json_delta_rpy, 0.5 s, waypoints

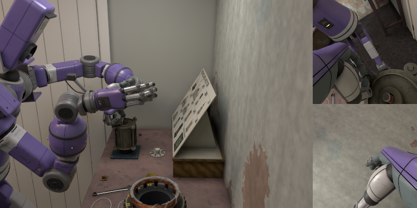R 545 -237 489, 83 53 18, 52 -85 10, 96, tips 15 -12 123, 21 106 124, 4 106 125, -13 107 122. L 429 185 163, -1 0 -100, 98 20 -1, 2, tips 18 -34 106, 20 -57 108, 7 -45 63, -10 -42 56. Base. Camera 525 -1099 747, 7 93 -35, 100 -8 0

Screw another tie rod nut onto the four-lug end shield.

{"right": {"position": {"x": 0.0, "y": 0.1, "z": -0.2}, "rotation": {"roll": -0.1, "pitch": -0.2, "yaw": 0.0}, "thumb": {"thumb_x": -0.1, "thumb_y": 0.1, "thumb_z": 0.0}}, "left": {"position": {"x": 0.2, "y": 0.2, "z": 5.3}, "rotation": {"roll": 0.2, "pitch": -0.2, "yaw": 0.2}, "grip": 0.05, "thumb": {"thumb_x": -0.2, "thumb_y": 3.1, "thumb_z": -0.1}, "index": {"index_x": 0.0, "index_y": -2.2, "index_z": 0.3}, "middle": {"middle_x": 0.0, "middle_y": 0.0, "middle_z": -0.1}, "ring": {"ring_x": 0.0, "ring_y": 0.0, "ring_z": -0.1}}}
